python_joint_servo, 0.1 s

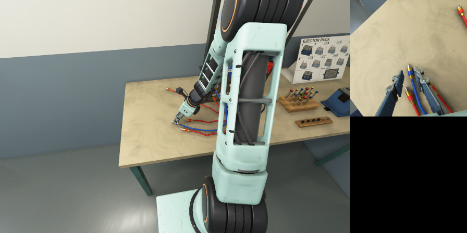R joints 13 33 4 123 59 23 -118, 494 29 61, 25 34 -91, 81 -59 1, 30. Torso joints 408. Base. Head -9 50. Camera -5 123 690, 63 -10 -77, -16 -99 0
arm.servo_j([0.227, 0.569, 0.072, 2.146, 1.026, 0.408, -2.067])
arm.gripper.move(0.030)
torso.move(0.408)
base.move(0.000, 0.000, 0.000)
head.move(-0.162, 0.881)

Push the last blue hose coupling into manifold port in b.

arm.servo_j([0.267, 0.639, 0.117, 2.132, 1.075, 0.362, -2.140])
